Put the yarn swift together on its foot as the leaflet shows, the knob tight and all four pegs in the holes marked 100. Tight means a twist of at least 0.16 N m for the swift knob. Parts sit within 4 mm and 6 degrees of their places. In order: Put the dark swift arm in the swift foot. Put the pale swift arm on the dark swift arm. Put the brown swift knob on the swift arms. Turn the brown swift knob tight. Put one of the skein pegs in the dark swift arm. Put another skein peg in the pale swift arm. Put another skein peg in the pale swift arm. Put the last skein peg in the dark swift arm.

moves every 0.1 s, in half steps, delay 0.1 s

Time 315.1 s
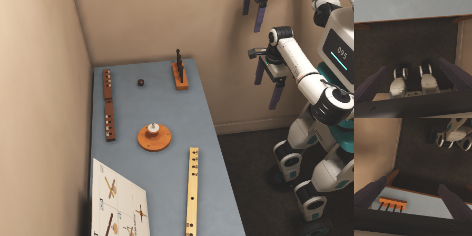C549 R582698564500600500521500402128e641649608 L583719470500600500479500598128e603658398

hold
R500506500 L500506500
R500520500e500518500 L500520500e500518500
R500536500e500536500 L500536500e500536500
R500546500e500546500 L500546500e500546500
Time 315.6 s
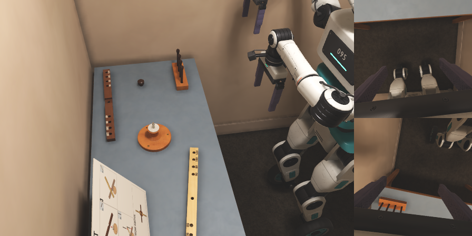C549 R582703564500600500521500402128e641653608 L584724470500600500479500598128e603662398

R500548500e499548502 L500548500e500546500
R500546500e499546502 L500546500e500544500
R500536500e501538498 L500536500e500538500
R500520500e503524497 L500520500e502526501
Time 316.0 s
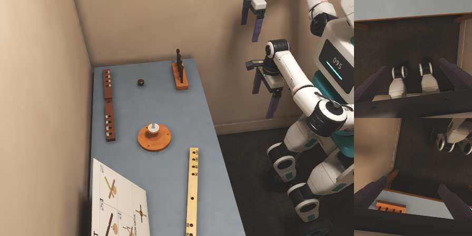C549 R582712564500600500521500402128e640661608 L583733470500600500479500598128e603670398

hold
hold
hold
hold
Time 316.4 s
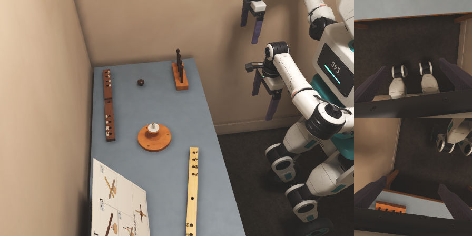C549 R582713564500600500521500402128e641664608 L583734470500600500479500598128e603673398

hold
B503500500
B510500499
B519500498
B529500497
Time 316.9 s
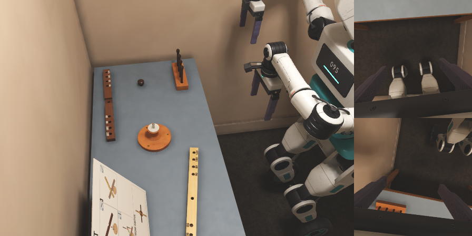C549 R579713564500600500521500402128e637664607 L580734470500600500479500598128e599673397

B539500497
B547500496
B553500495
B558499494
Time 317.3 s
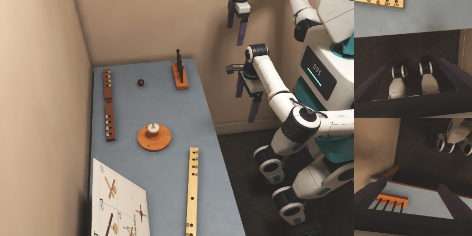C549 R560713561500600500520500402128e619664603 L560734467500600500480500598128e579673394

B563499494
B566500494
B567500494
B567500494
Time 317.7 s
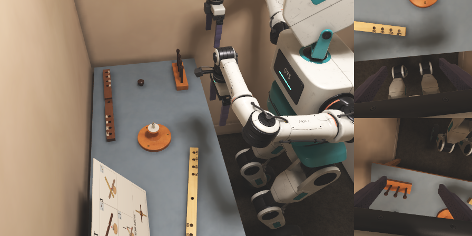C549 R533713557500600500518500402128e593664599 L532734463500600500482500598128e549673390

B566500494
B563499494
B558499494
B552500495
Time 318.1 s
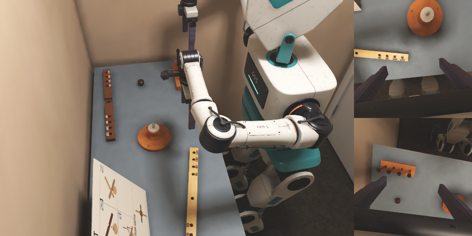C549 R507713554500600500516500401128e568664595 L504734460500600500484500599128e520673387

B546500496
B539500497
B530500497
B520500498
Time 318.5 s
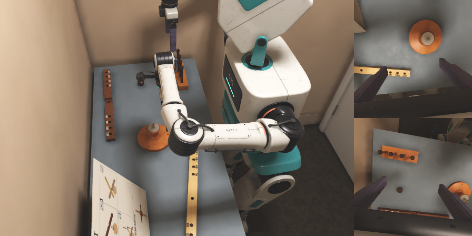C549 R491713552500600500515500401128e552664592 L486734458500600500485500599128e502673385

B510500499
hold
hold
R518512510500508500496e528494500 L509512476500488500494 B500500500
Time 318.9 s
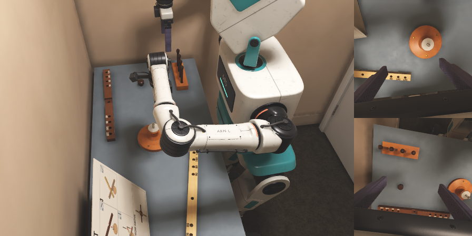C549 R489713552500600500515500401128e550664592 L484734458500600500485500599128e499673385

R532530521500520500490e555492500 L519526453500474500486
R528546516500528500500 L524532437500466500500
R518562510500532500483 L527534434500464500492
R508580506500534500500 L525536433500464500500
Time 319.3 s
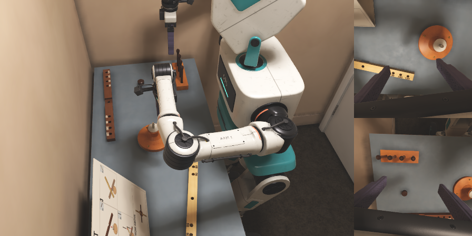C549 R494723555500600500495500400112e560663592 L489740446499600500463500593107e502676372

R500590503500536500493 L525536433498464499493
R487586497500536500500 L528534432500462497500
R471578491500536500494 L527534431498462499492
R449564486502536501500 L527536431498464499500
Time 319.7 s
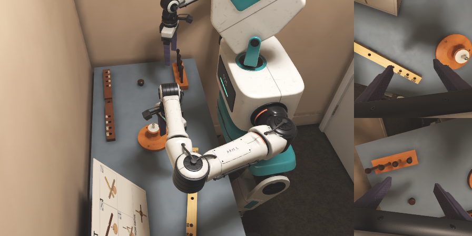C549 R491742555500600499468500405099e556665593 L495748431500600500438500578092e509680357

R433550483502534501493 L526536435500464500492
R430536480500530500500 L523532441500468500500
R435526484500528500500 L520526451498474499500
R435522484502526501493e427638478 L519524453498476499493
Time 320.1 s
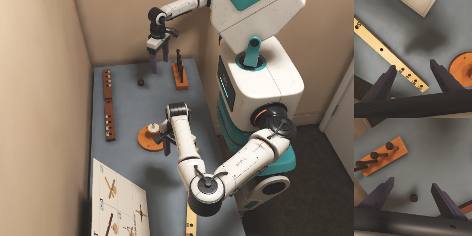C549 R477751551501600499446500416092e538691594 L500755418500600500421500561084e518684345

R423524480502530501500e419614460 L521528444500470500500e549508455
R410528474502534501494e413578451 L524532434500466500492
R405530473502534501500e418538452 L525534433498464499500
R406530475502534501493e422514453 L528536432498462499492
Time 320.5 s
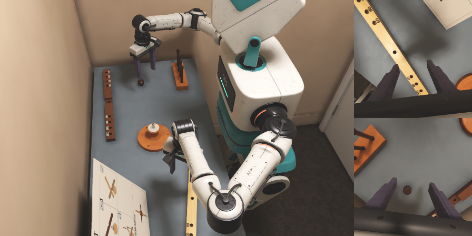C549 R459757546501600499427500432079e520709584 L505762405500600500408500540069e531686334

R404530477503536503500e429516448 L528536432500462500500
R403530476502536504494 L525534433500464500496
R403530476500536503500 L523530441498470499500
R404530477500536503493 L519524456500476500500
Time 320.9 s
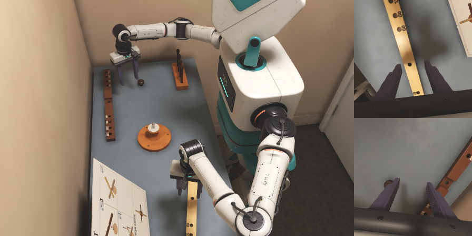C549 R438764540502600500411501454066e504713570 L511770390500600500401500514057e547690326

R404532477502536504500 L511514475500486500500
R406530478502534504497
R420524483502528504500 L498500499
R442516488502520504500
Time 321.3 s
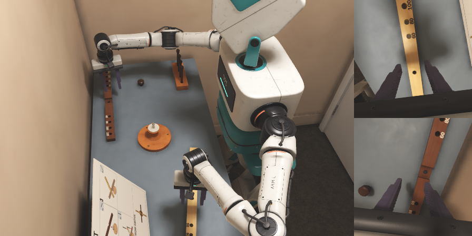C549 R419771535502600500403502478056e490712553 L512771387500600500400500507057e552691325

R470506495502512504500
R487500502
hold
hold
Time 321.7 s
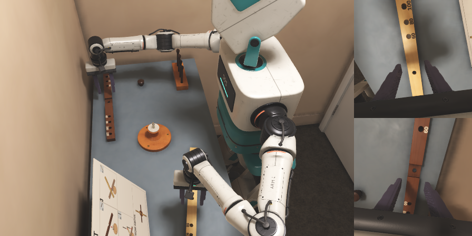C549 R415771534501600501401501483056e488711549 L512771387500600500400500508057e552690325

hold
hold
R502518501
R503536500
R503544500497500500500
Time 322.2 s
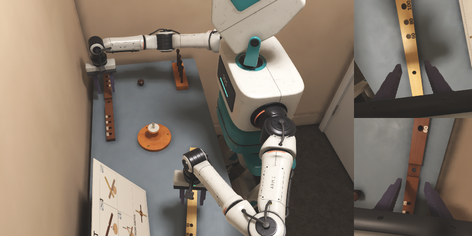C549 R415774534500600501401500483056e489712549 L512771387500600500400500508057e552690325

R500540500
R500536500
R500532500500498500467
R500520500
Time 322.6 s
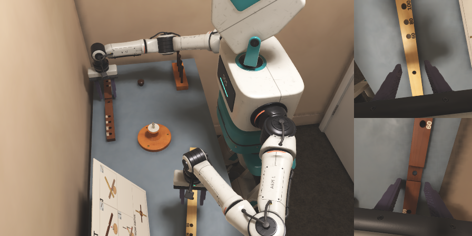C549 R416783534500600499401500483056e489715548 L512771387500600500400500508057e552690325

R500508500
hold
R500502500
hold
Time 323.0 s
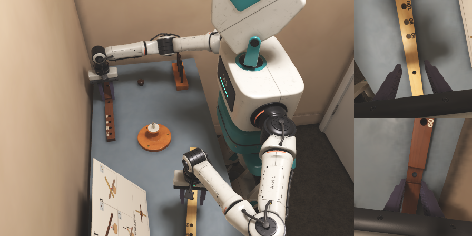C549 R415784534500600499402500482036e489716548 L512771387500600500400500508057e552690325

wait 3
R507474495
R514450486
R537446463500502500500
R562456439e525522529
